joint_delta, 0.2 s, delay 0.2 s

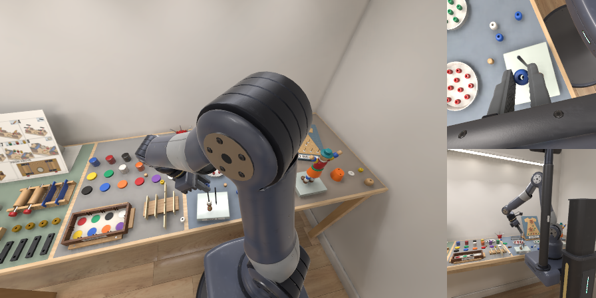R joints -42 23 100 -21 83 -33, 328 132 179, -7 -54 -84, -99 13 0, 19. Torso joints 476. Base. Camera 18 138 700, 66 -14 -74, -21 -98 0

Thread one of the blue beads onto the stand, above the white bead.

R501524513498465513492 B500500500
